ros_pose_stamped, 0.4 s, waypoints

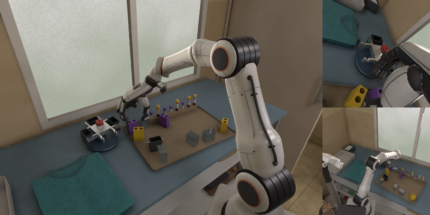R 648 -200 134, 4 1 -100, 79 61 3, 59, tips 21 26 176, 33 106 178, 9 107 178, -14 59 91, -30 56 81. Base. Camera 121 467 709, 42 -74 -52, -87 -50 1
pose: {position: {x: 0.6478, y: -0.2002, z: 0.1336}, orientation: {x: 0.440, y: 0.898, z: 0.011, w: 0.015}}
gripper: {position: 0.0592}
thumb: {thumb_x: 0.0209, thumb_y: 0.0260, thumb_z: 0.1762}
index: {index_x: 0.0334, index_y: 0.1061, index_z: 0.1780}
middle: {middle_x: 0.0089, middle_y: 0.1069, middle_z: 0.1779}
ring: {ring_x: -0.0140, ring_y: 0.0585, ring_z: 0.0914}
little: {little_x: -0.0303, little_y: 0.0561, little_z: 0.0815}
base: {forward: 0.0000, left: 0.0000, turn_left: 0.000}

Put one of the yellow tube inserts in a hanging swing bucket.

pose: {position: {x: 0.6325, y: -0.2046, z: 0.1203}, orientation: {x: 0.475, y: 0.880, z: 0.013, w: 0.008}}
gripper: {position: 0.0590}
thumb: {thumb_x: 0.0209, thumb_y: 0.0259, thumb_z: 0.1762}
index: {index_x: 0.0333, index_y: 0.1061, index_z: 0.1780}
middle: {middle_x: 0.0089, middle_y: 0.1071, middle_z: 0.1784}
ring: {ring_x: -0.0141, ring_y: 0.0575, ring_z: 0.0934}
little: {little_x: -0.0300, little_y: 0.0556, little_z: 0.0845}
base: {forward: 0.0005, left: 0.0001, turn_left: 0.000}
